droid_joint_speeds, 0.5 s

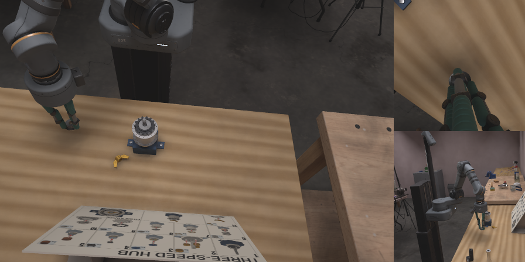R joints -27 67 23 120 -11 42 -143, 439 -131 81, 0 -1 -100, 100 4 0, 24. Torso joints 775. Base. Camera 868 162 795, -52 9 -85, -3 99 12

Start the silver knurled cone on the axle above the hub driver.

[-0.08, -0.18, -0.29, 0.08, -0.07, 0.26, -0.51, 0.83, 0.000, 0.000, 0.000, 0.000]
